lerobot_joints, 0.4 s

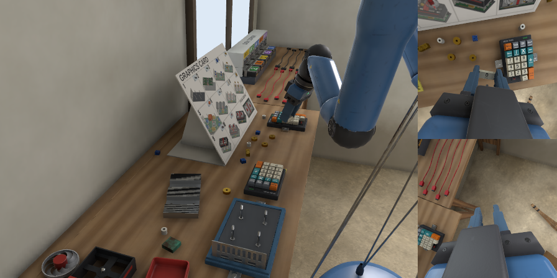R joints 29 -8 138 0 -95 0, 411 -398 191, 50 -27 -82, -48 -88 0, 28. L joints -38 4 108 -15 -99 45, 445 4 79, 33 7 -94, 20 -98 -1, 36. Torso joints 702. Base. Camera -238 895 564, 69 -56 -47, -63 -78 0
{"right_j1.pos": 28.9, "right_j2.pos": -8.4, "right_j3.pos": 138.1, "right_j4.pos": 0.1, "right_j5.pos": -95.2, "right_j6.pos": -0.3, "right_grip.pos": 29, "left_j1.pos": -38.1, "left_j2.pos": 3.8, "left_j3.pos": 107.9, "left_j4.pos": -15.3, "left_j5.pos": -98.6, "left_j6.pos": 45.5, "left_grip.pos": 38, "t1.pos": 701.6, "forward.pos": 0.0, "left.pos": 0.0, "turn_left.pos": 0.0}

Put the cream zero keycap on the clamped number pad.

{"right_j1.pos": 28.9, "right_j2.pos": -8.4, "right_j3.pos": 138.1, "right_j4.pos": 0.2, "right_j5.pos": -95.2, "right_j6.pos": -0.3, "right_grip.pos": 29, "left_j1.pos": -47.0, "left_j2.pos": 15.9, "left_j3.pos": 90.4, "left_j4.pos": -19.6, "left_j5.pos": -100.9, "left_j6.pos": 71.8, "left_grip.pos": 33, "t1.pos": 701.6, "forward.pos": -0.1, "left.pos": 0.0, "turn_left.pos": 0.0}
